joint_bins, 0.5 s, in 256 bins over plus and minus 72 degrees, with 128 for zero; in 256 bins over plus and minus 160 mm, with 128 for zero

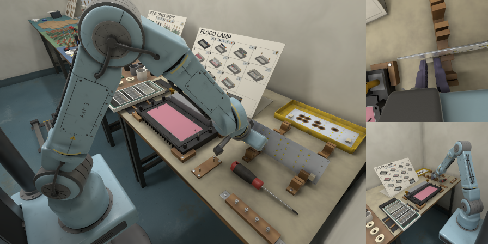R joints 36 26 8 116 74 17 -107, 570 -217 40, 64 0 -77, 0 -100 0, 13. Torso joints 336. Base. Camera 99 -479 499, 48 63 -61, 78 -63 -3

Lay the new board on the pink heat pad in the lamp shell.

124 125 123 126 116 132 140 0 128 128 128 128
